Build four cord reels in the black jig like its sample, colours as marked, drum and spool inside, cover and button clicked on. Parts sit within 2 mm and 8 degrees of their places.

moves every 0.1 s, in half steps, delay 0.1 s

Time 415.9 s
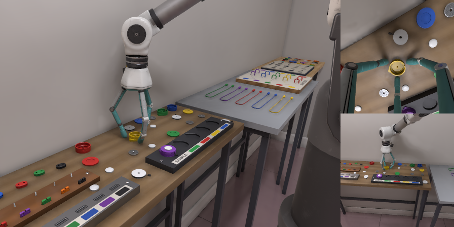C520 R479590442500600500600500496050t500469700i527516699m473516699e551465453

hold
R501494497t500499500
R501488497
hold
hold
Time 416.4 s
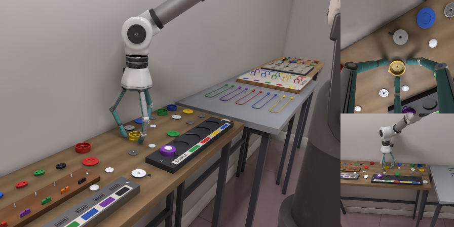C520 R479589442500600500600500496050t500468700i527516699m473516699e551464453

R502494496
hold
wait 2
Rt500505500i496498500m504497500
hold
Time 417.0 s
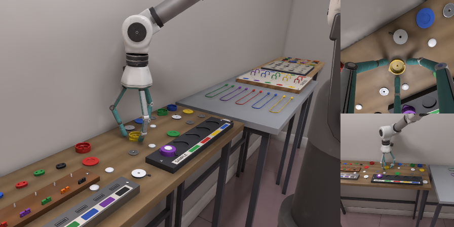C520 R479588442500600500600500496050t500468700i527516699m473516700e551464453

Rt500505500i496498500m504497500
Rt500505500i496498500m504498500
Rt500505500i497498500m504498500
Rt500501500i501500500m504498500
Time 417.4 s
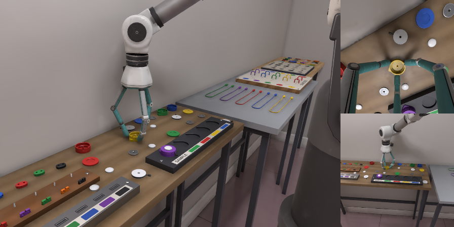C520 R479588442500600500600500496039t500475700i522514699m478513699e551464453

Rt500504499i496497499m504497499
Rt500509497i489493496m510494496
Rt500511497i486492496m511493496
Rm511493496
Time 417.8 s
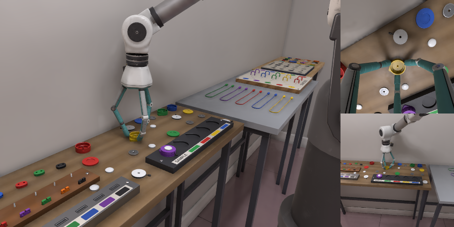C520 R479588442500600500600500496036t500476699i522513699m480512699e551464453

R501494497e498492501
R501490497i488492497e498492501
R499484498
R501480497
